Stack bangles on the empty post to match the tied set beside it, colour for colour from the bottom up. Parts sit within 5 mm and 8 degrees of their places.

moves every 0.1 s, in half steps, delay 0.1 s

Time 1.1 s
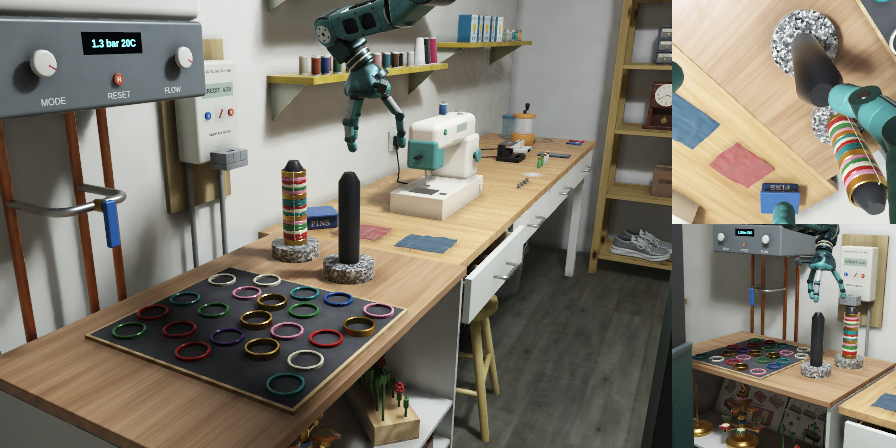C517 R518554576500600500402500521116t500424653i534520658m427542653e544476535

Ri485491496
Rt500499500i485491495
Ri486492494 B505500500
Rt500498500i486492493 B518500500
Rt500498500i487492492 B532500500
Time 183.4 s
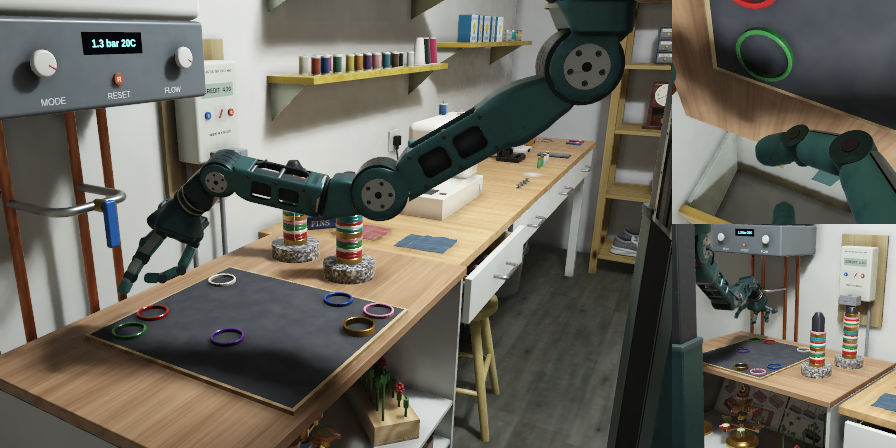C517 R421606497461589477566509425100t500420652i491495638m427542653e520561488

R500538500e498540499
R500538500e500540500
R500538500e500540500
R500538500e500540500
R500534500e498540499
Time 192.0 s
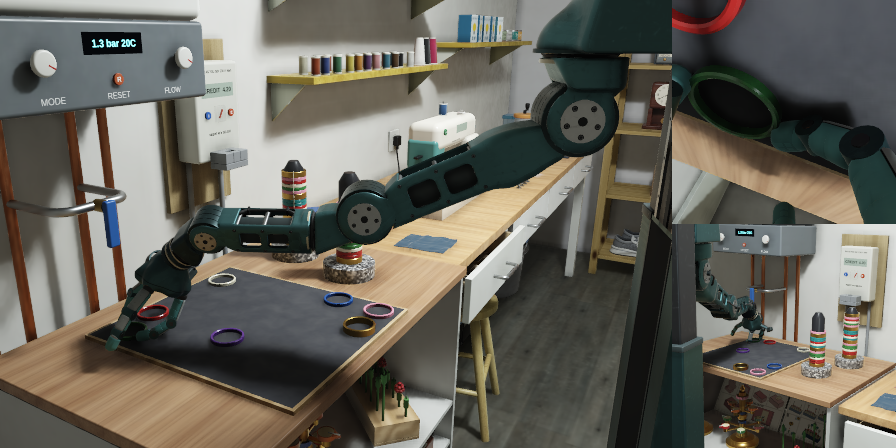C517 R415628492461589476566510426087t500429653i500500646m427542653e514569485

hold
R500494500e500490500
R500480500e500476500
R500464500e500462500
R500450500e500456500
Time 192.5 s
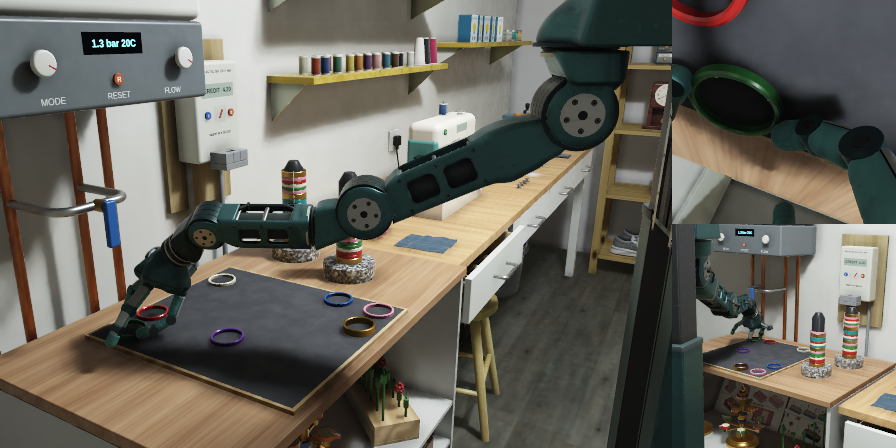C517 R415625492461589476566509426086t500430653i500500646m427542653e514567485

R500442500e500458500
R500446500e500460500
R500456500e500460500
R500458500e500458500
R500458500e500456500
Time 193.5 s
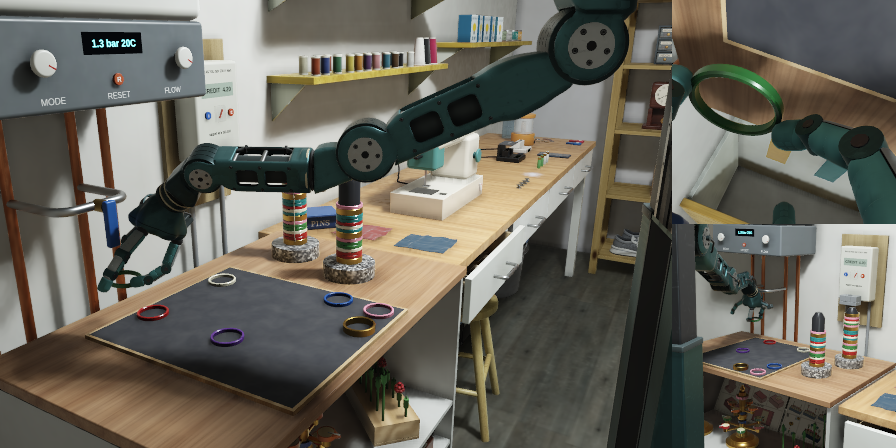C517 R415602492461589476566509426086t500430653i500500647m427542653e514543485

hold
hold
R500498500
hold
R508492507500502500500
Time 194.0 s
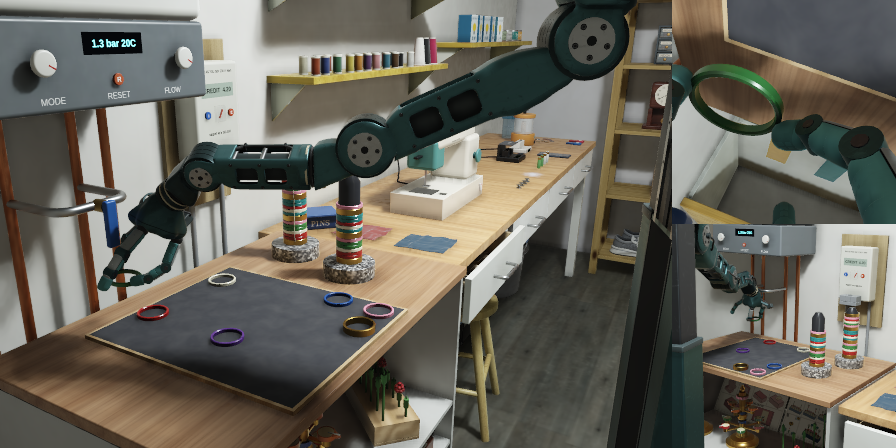C517 R415601492461589476566509426086t500430653i500500647m427542653e514541485

R522482518500504500500
R543474533499506497500
R565468546496510495500
R578464556494514494500
R584462562495514492500
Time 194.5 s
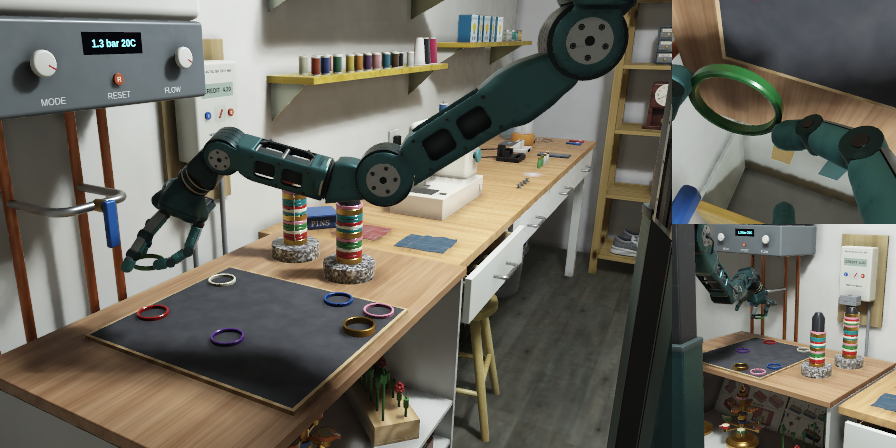C517 R426595500461589478562507422086t500430653i500500647m427542653e522554488

R586464563497514493500
R586466563498514496500
R586466563498514496500
R586466563499516497500
R585466565499516497500
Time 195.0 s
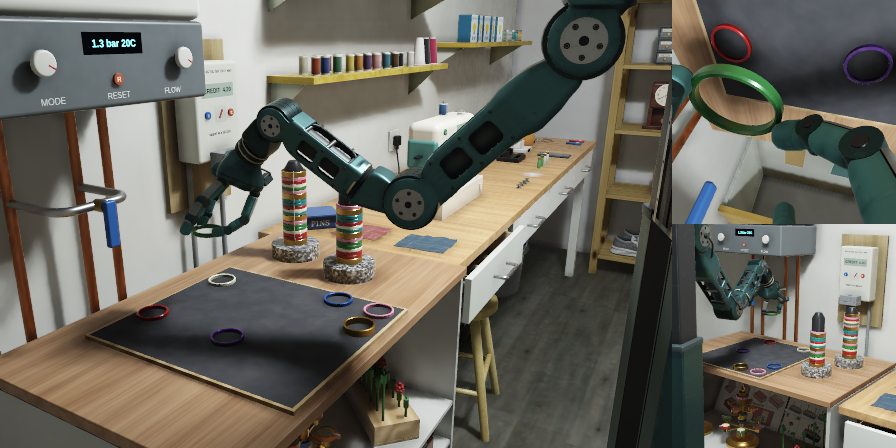C517 R449586516461590480551503414086t500430653i500500647m427542653e534565494

R583468564498516499500
R583466564500516500500
R585466565501516498500
R585466565499516497500
R585468565499518497500
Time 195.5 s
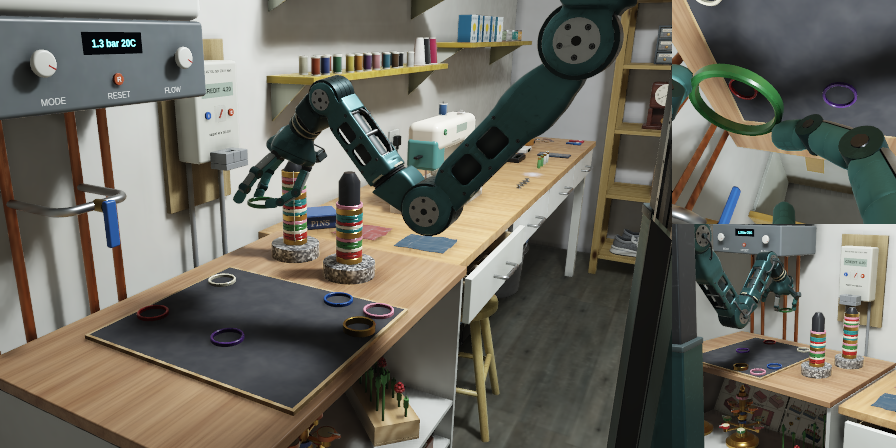C517 R469578532459590486538503408086t500430653i500500647m427542653e543570501

R584468567501518498500
R584468567500516500500
R585470565500516500500
R585472565501516498500
R583476564499514497500
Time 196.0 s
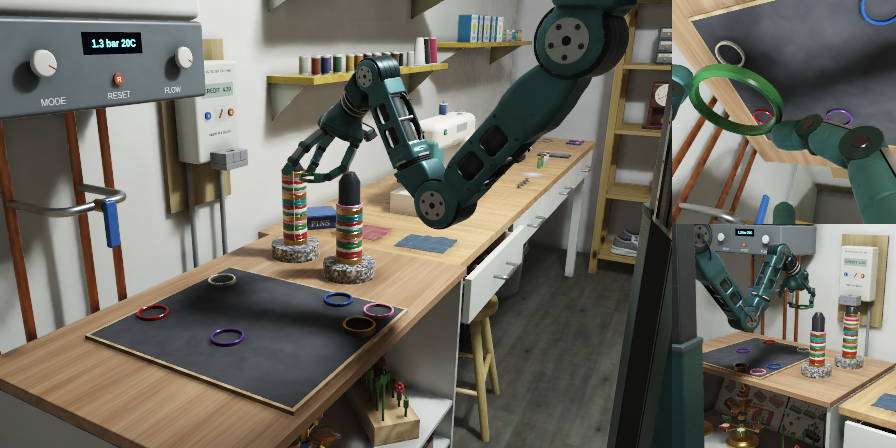C517 R494568551457590493522503402086t500430653i500500647m427542653e551571511

R583482564498514499500
R572496555500512500500
R553512539
R531516523
R511508509501502498500
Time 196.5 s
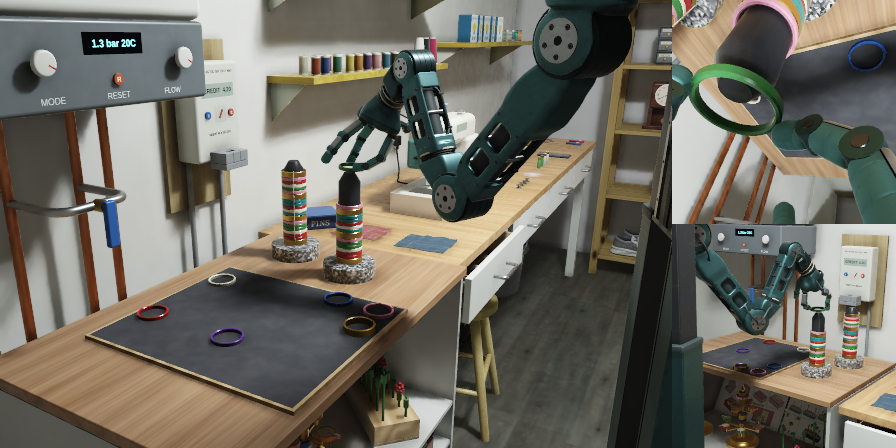C517 R512567565457590497513502401086t500430653i500500647m427542653e560571520

hold
hold
hold
R488502500497500498500
R479508499492500498500
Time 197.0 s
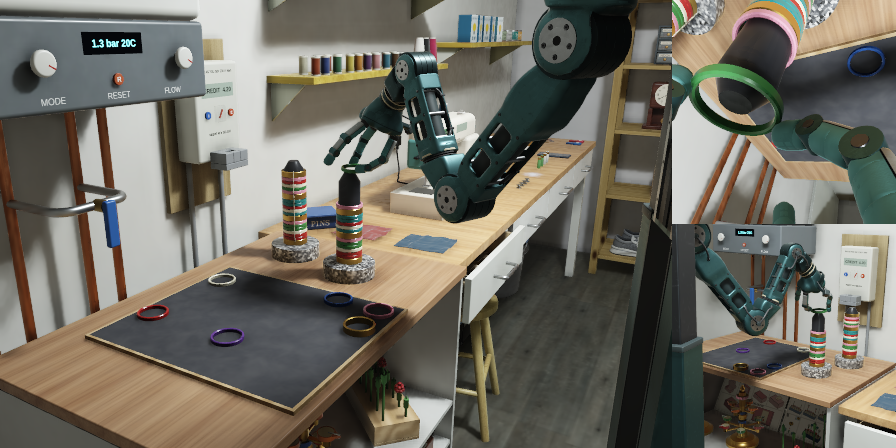C517 R513568566458591497512502401086t500430653i500500647m427542653e561571520

R484518500
R491526499498500499500
R497536498
R500542500
R500550500
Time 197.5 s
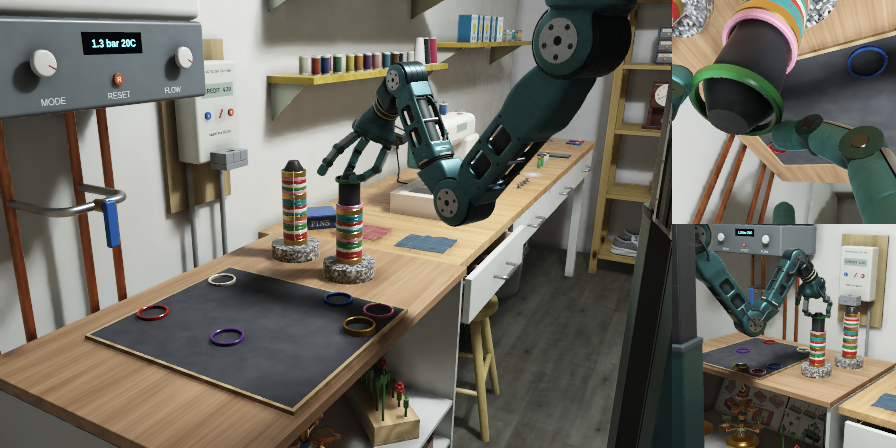C517 R510573566459591494512499401086t500430653i500500647m427542653e560572518

R500554500
R500544500
R500530500
R501514498
R501504498
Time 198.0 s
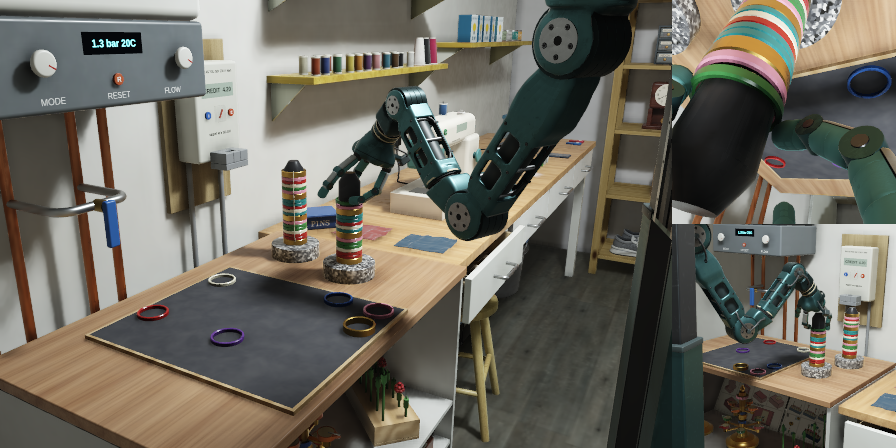C517 R510586566459591494512499401086t500430653i500500647m427542653e565577512

hold
hold
Rt500493500i497498496
Ri495497495
Rt500492499i495497494
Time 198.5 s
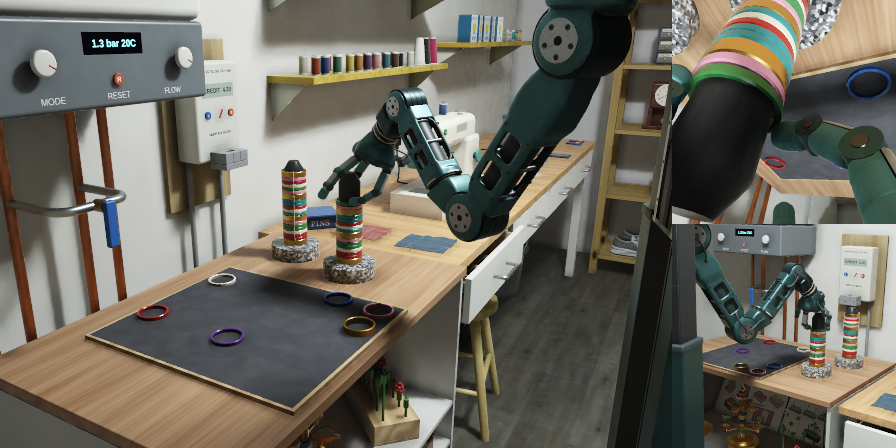C517 R510586566459591494512499401089t500427653i499499645m427542653e565577512

Rt500492499i496498496
Rt500493499i500500501
Rt500496500i502501503
Rt500501500
hold
Ri501501501
hold
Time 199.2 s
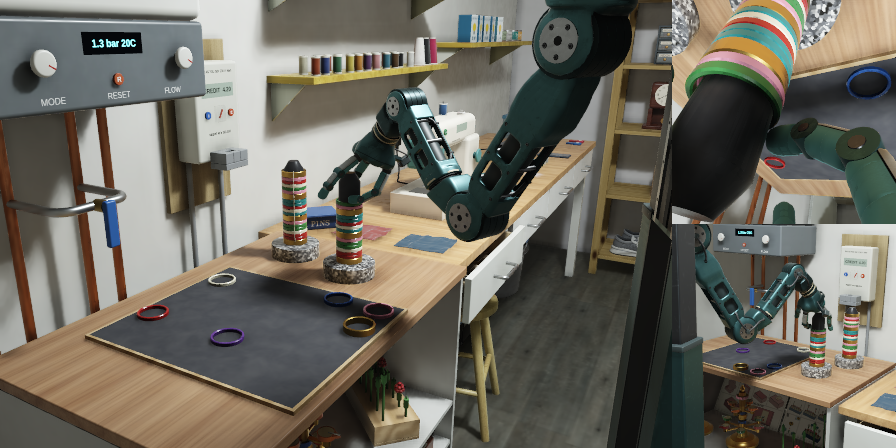C517 R510586566459591494512499401095t500419652i497498644m427542653e565577512

hold
R517496503
R527490505500498500500
R513478501502492501500
R483468497505486503500
R443470494509484505500
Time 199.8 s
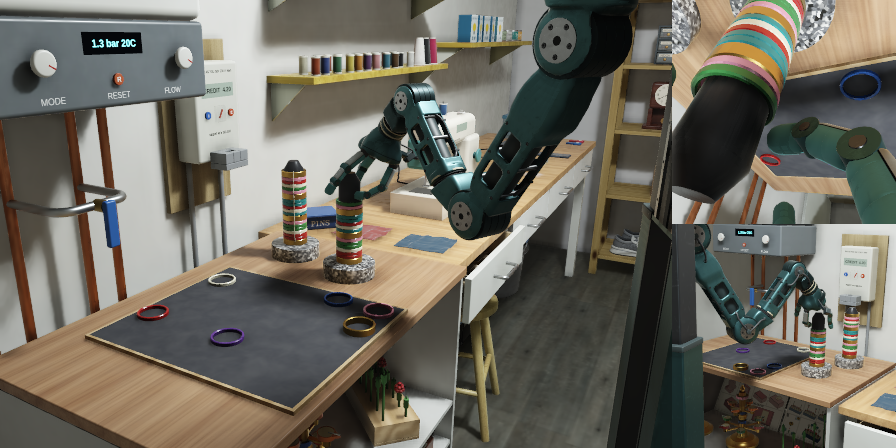C517 R513582566458591494516500401095t500419652i498499644m427542653e566577513

R409480488510480506500
R394490486510480506500
R394498486507480504500
R397508485505482503500
R400520484503484502500
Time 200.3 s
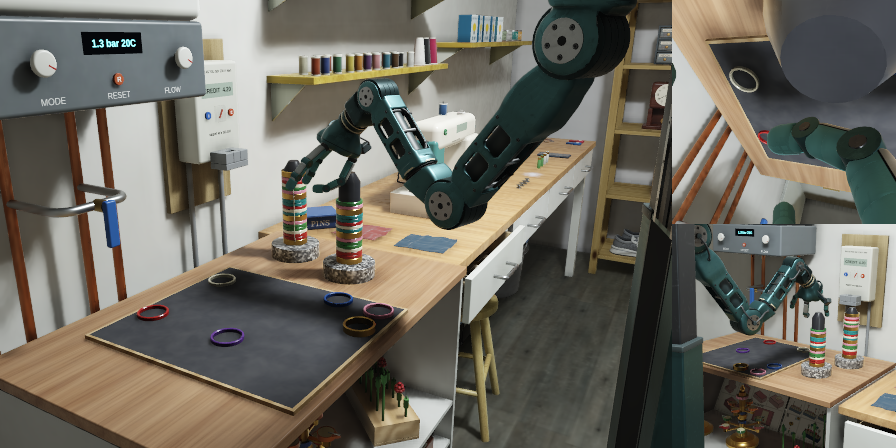C517 R488579563456590492533508406095t500419652i498499644m427542653e556572514

R405538483502486501500
R413554482500490500500
R424570482
R434582481501498503500
R445590483501502503500
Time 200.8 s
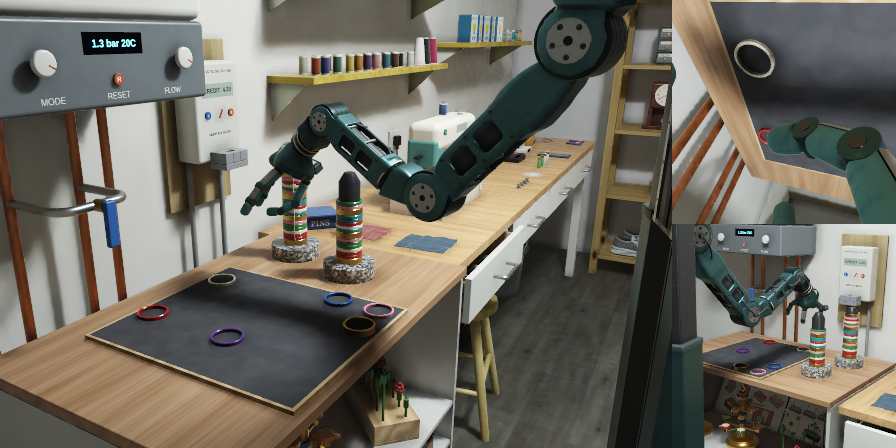C517 R465592558457590489542509410095t500419652i498499644m427542653e546568512

R454594484
R457594486502506501500
R459590487502508501500
R468576488502508501500
R477558491500506500500
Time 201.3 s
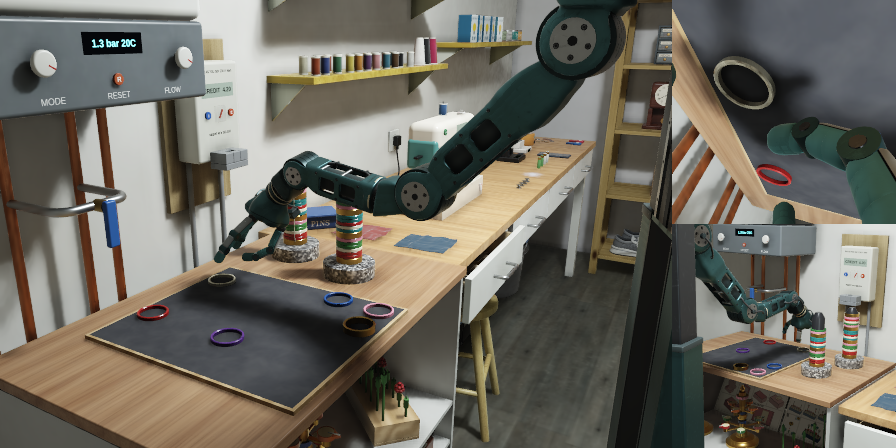C517 R453614554456589490539509409095t500419652i498499644m427542653e541566508

R489530496
R497510498
hold
hold
R489502496502500501500
